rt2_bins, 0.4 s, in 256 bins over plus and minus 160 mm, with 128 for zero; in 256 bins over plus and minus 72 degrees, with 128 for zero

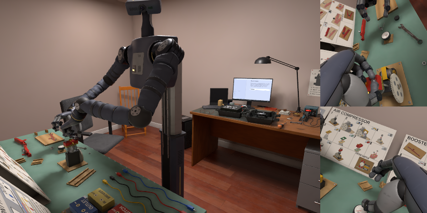R 499 -279 983, 29 51 -81, 83 29 47, 46, tips 15 16 124, 24 77 126, 7 77 126, -10 40 66, -21 39 60. L 471 -62 986, 0 1 -100, -50 86 1, 0, tips 18 -34 106, 19 -56 107, 7 -43 67, -10 -40 60, -21 -39 54. Base. Camera 637 977 1383, -54 -81 -23, -83 56 -2

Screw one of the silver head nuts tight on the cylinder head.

0 128 128 128 128 128 128 132 128 128 128 128 128 128 128 128 128 128 128 128 128 128 128 126 126 128 128 128 52 255 128 126 126 128 130 127 128 127 126 128 127 127 128 127 126 128 128 128
